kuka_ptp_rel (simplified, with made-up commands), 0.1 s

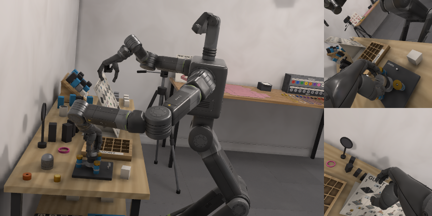R joints 86 22 -66 106 54 -103 70, 484 -33 312, 0 0 -100, 100 3 0, 45, tips 15 17 124, 24 77 125, 7 77 126, -10 40 66, -21 40 59. L joints 48 62 -49 78 108 -89 -94, 413 379 90, 1 0 -100, 21 98 0, 33, tips 16 -22 124, 24 -69 125, 6 -70 125, -10 -42 56, -22 -42 51. Torso joints 331. Base. Camera 41 1668 690, 8 -96 -27, -98 -12 14

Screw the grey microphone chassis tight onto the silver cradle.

R: PTP_REL {A1 0.01, A2 -0.01, A3 0.01, A4 0.07, A5 0.01, A6 -0.05, A7 0.05}
R: GRIP(44.6)
L: PTP_REL {A1 1.60, A2 -1.95, A3 -1.00, A4 -1.77, A5 -1.81, A6 -4.20, A7 -5.88}
L: GRIP(18.5)
